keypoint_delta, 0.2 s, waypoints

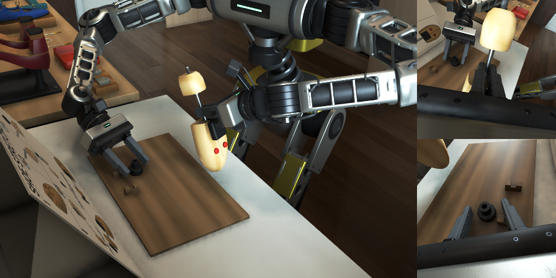R -172 628 906, 68 51 -53, -61 -1 -79, 52. L -14 493 912, -73 41 55, 60 1 80, 7. Base. Camera 1418, 0 53 85, 100 0 0

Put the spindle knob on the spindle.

R501500500500501502500503502 L500500500496499494503499504 B500500500
